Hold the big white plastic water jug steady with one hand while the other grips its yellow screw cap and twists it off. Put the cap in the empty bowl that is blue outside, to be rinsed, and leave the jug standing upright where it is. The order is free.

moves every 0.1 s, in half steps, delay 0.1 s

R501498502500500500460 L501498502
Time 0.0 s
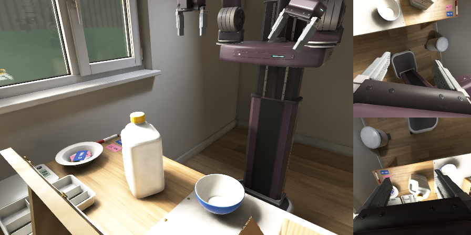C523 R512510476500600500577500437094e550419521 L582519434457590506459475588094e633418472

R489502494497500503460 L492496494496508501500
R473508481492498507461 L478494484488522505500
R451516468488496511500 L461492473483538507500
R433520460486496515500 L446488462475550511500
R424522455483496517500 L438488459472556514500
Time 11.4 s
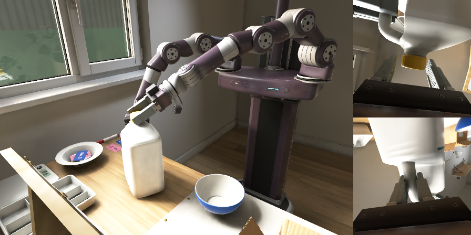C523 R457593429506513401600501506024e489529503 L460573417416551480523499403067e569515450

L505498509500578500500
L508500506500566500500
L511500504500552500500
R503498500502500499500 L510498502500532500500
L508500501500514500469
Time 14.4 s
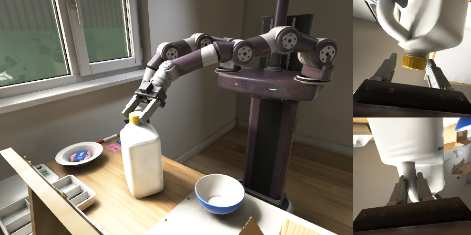C523 R457593429506513401600500506024e489529503 L462573415452552429582499443067e557526465

L500496500501522502500
L500496503498544501500
L501498507500562500500
L502500509500572500500
L504500510499576498500
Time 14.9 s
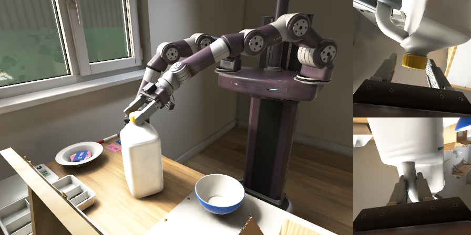C523 R457593429506513401600501506024e489529503 L461572416429551452556500417067e564518459

L504500510499578498500
L502498509500580500500
L505498509500578500500
L509500508499566498500
L512500505499550498500e486540451
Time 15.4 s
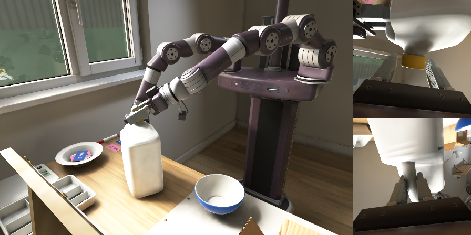C523 R457593429506513401600500506024e489529503 L460572418415551511488500401067e568515442

L510500502500532500500e489534470
L506500500500516500469
hold
L504496502
hold
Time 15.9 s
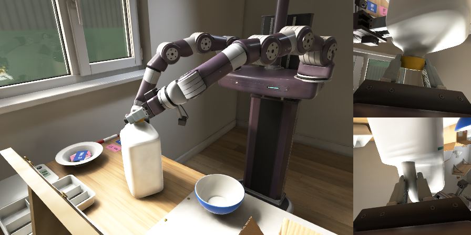C523 R457593429506513401600500506024e489529503 L461573419419552528467500406046e566522435

L503496500501496502500
L502494499501482502500
L499492498501466502500
L497492497503452503500
L498490494502442506500
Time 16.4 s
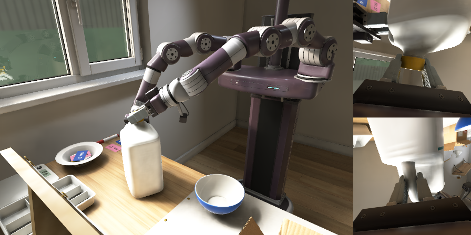C523 R457593429506513401600500506024e489529503 L461573418416552512486500401046e567515438

L499490493501440504500
L500490494501440504500
L500492494502438506500
L500492494502438506500
L502492493502438506500
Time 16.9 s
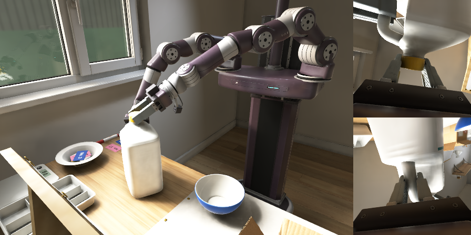C523 R457593429506513401600500506024e489529503 L461573416424553462544498410046e568514454

L500492494502440506500
L502492496502448506500
L500492497501460507500
L502492499501476507500
L500492500501488507521
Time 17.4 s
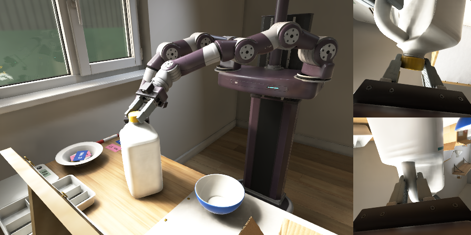C523 R457593429506513401600500506024e489529503 L463573415451552430581497442046e558526464

hold
L503500500
hold
L502496499501504502500
L500496500501522502500
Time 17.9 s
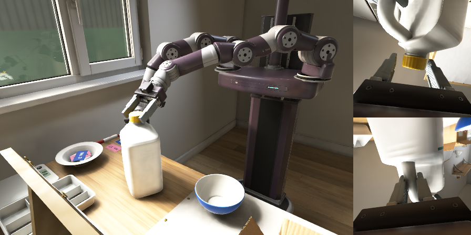C523 R457593429506513401600500506024e489529503 L462573415451551430582499443067e558527465

L500498503500544500500
L501498507500562500500
L502498509500574500500
L502498509499578498500
L502498509499578498500
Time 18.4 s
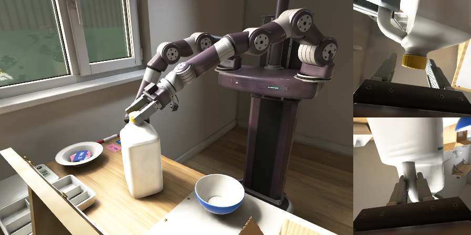C523 R457593429506513401600501506024e489529503 L461572417423551463543500410067e567517457

L504498510500576500500
L506500510500576500500
L509502508500566500500
L512502505499552498500
L510500502499532498500
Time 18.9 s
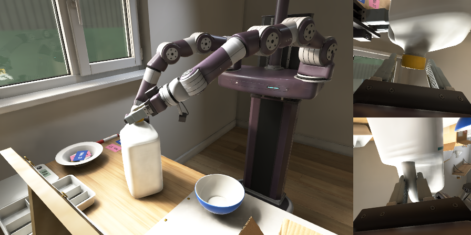C523 R457593429506513401600500506024e489529503 L460572419416551518479500402067e567515439

L508500501500516500469
hold
hold
hold
L503496500501498502500
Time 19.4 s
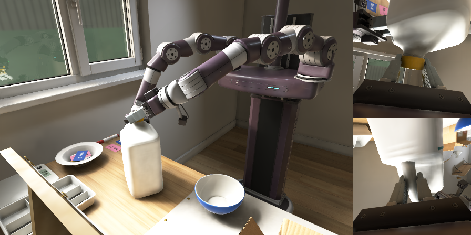C523 R457593429506513401600500506024e489529503 L461573419419552528468500405046e566521435

L500496500501484502500
L499494498501466502500
L497494497503450503500
L496492495501440504500
L498492494501438504500
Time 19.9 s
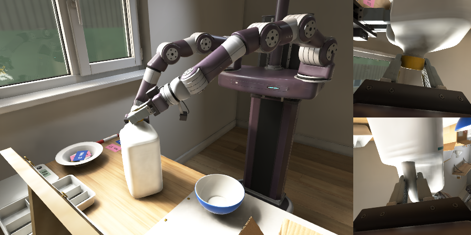C523 R457593429506513401600500506024e489529503 L461573418415552502497499400046e567513441

L500492494501438504500
L500492494501438504500
L502492493502438506500
L502492493502438506500
L503496495503440503500
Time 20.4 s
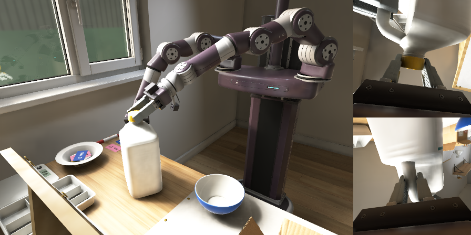C523 R457593429506513401600500506024e489529503 L461572416428552454553500415046e567516457

L505498496501446502500
L506500498500458503500e460542524
L506500498498474501500
L504498499498486501500
L503490500
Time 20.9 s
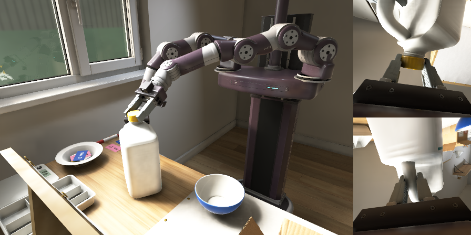C523 R457593429506514401600500506024e489529503 L462572415451552430582499442046e558525464

L503482500
L503484500501500502500
hold
hold
hold
L504482502
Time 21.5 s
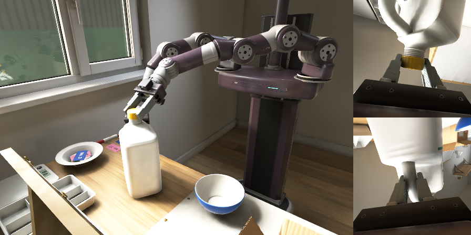C523 R457593429506514401600500506024e489529503 L462570415452552429583500444046e558525464

R504498499500498500516 L507468499
L522466494500502500500
L543474486503502497500
L565482480506504495500
R503496503 L584490477509506492500
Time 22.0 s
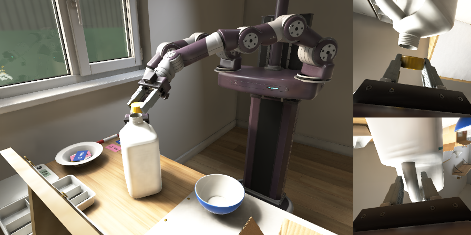C523 R457593429507513401600500507040e489529503 L470563412450553431581500441046e564511463

R502494514 L595502472512508489500
R501494526 L603510469514510485500
R500492540 L606520469515510484500
R499490554501500502500 L606528469515510484500
R497488566506500500500 L601534470514512485500
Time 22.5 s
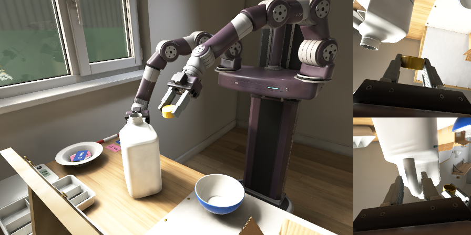C523 R457592438506514401600500506040e487526508 L496567404451567444575499433046e582492456

R496488575511500501500 L601542470514512485500
R498490571518500503500 L597552471514510488500
R499492562524498503500 L593562472514510488500
R500496548523498501500 L584570474511510488500
R499496535518500500500 L577578475509508489500
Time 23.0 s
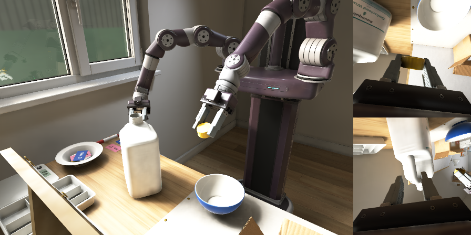C523 R456590455506528404600500506040e486516517 L519580397454577457567499426046e591488449

R500496527514500501500 L565584480509506492500
R500496521510498499500 L555590484506504495500
R502496511 L540578489503502497500
R503496503501500502500 L526562493502502499500
R503498500 L516548497
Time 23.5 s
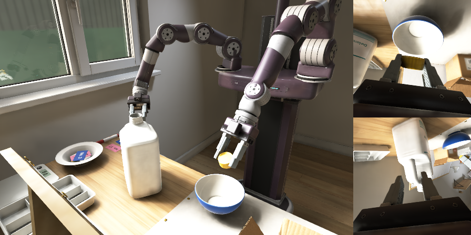C523 R455590460506537407600500506040e486510521 L534605393456583465564500423046e596504442

R503498500 L510532496
L507516499
hold
hold
hold
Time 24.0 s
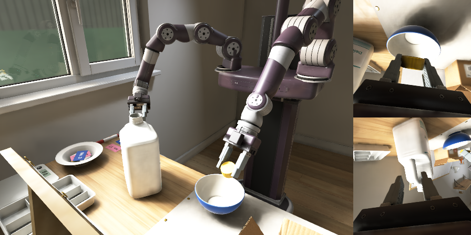C523 R455590460506537407600500506040e486510521 L535609392456583464564500423046e596509442

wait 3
L501498502
hold
hold
L503500500
hold
L499504496
L491514487
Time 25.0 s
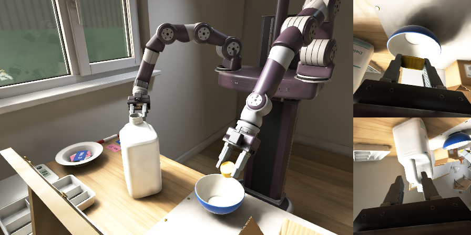C523 R455590460506537407600500506040e486510521 L535609392456583464564500423046e596509442

L486528481
L480542477
L482550479
L484554482
L488548486
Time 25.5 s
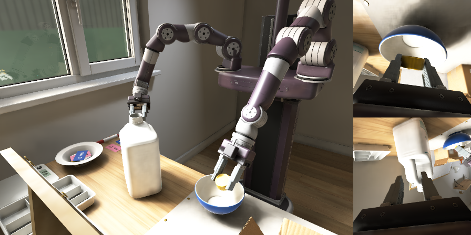C523 R455590460506537407600500506040e486509521 L530621387457583465564500423046e590521436

L492540491
L496530493
L499522496
L499516498
L499512498
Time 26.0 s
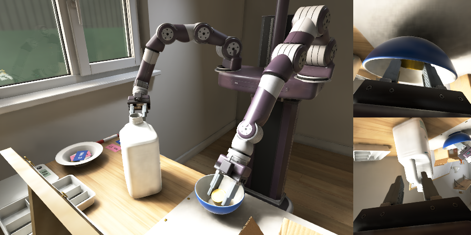C523 R455590460506537407600500506040e486509521 L528630384456583464563500423046e588530435

L502506499
L503500500
hold
hold
hold
L503498500500500500510
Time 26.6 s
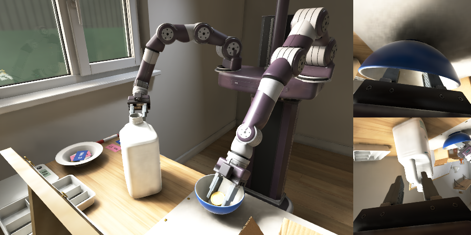C523 R455590460506537407600500506040e486510521 L527632384456583464564500423046e588532435

hold
hold
hold
L504492502
L505478503
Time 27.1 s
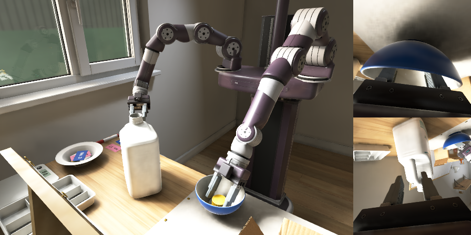C523 R455590460506537407600500506040e486510521 L527632384456583464564500423056e588531435

L508460506
L514448509
L522436516502500499500
L530426525502500496500
L539422532503500495500
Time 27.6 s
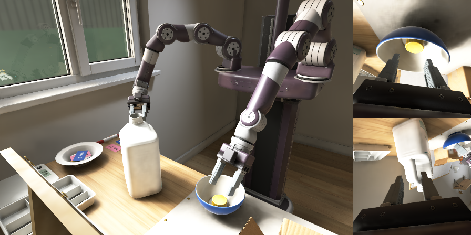C523 R455590460506537407600500506040e486510521 L531618387457583464564500423056e591520437

L546426537506500495500
L547438536506500495500
L542452533505500493500
L534464526
L526476520
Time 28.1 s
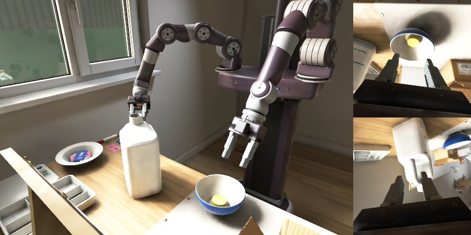C523 R455590460506537407600500506040e486510521 L542601396461586467564500423056e597497442

L516486512
L508494506
hold
hold
hold
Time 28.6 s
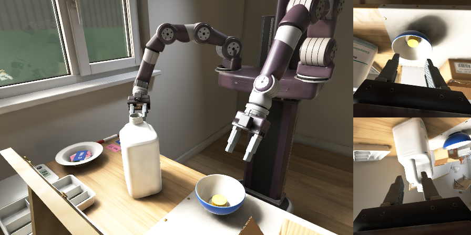C523 R455590460506537407600500506040e486510521 L544598398461586468564500423056e600493444

hold
hold
hold
hold
hold
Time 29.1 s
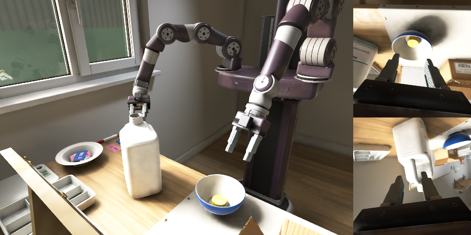C523 R455590460506537407600500506040e486510521 L544599398461586468564500423056e599493444

hold
hold
hold
hold
hold
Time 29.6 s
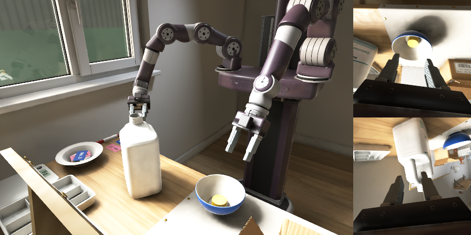C523 R455590460506537407600500506040e486510521 L544599398461586468564500423056e599493444

done
